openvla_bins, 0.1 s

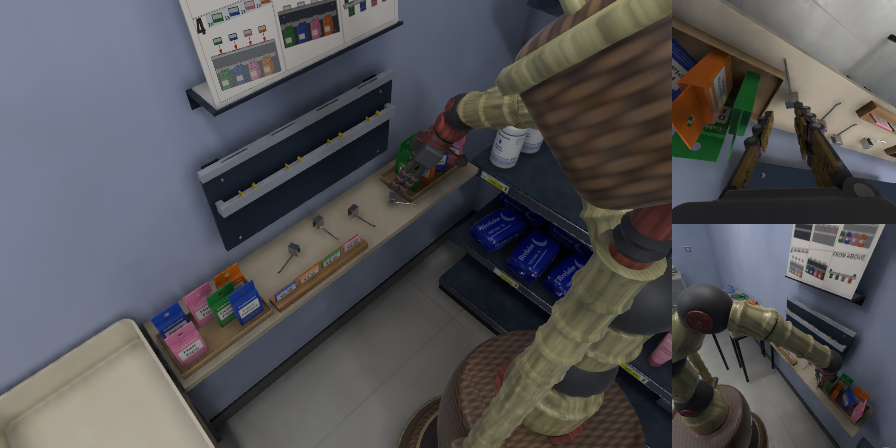R 174 -117 1212, -40 47 79, -31 74 -60, 34. Base. Camera 935, -3 -64 -77

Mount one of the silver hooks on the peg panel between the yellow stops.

127 130 133 129 125 125 65 128 128 128
